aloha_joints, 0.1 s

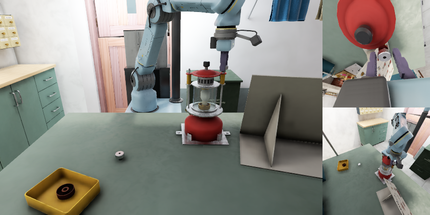R joints -32 28 10 68 -36 101 121, 495 336 259, 1 1 -100, -93 36 -1, 34. Torso joints 391. Base. Camera 1184 180 405, -92 -7 -39, -6 100 -3
[-0.550, 0.484, 0.181, 1.190, -0.631, 1.762, 2.108, 0.48, 0.391, 0.000, 0.000, 0.000]

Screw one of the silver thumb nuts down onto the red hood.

[-0.493, 0.510, 0.306, 1.163, -0.710, 1.786, 1.698, 0.48, 0.392, 0.000, 0.000, 0.000]
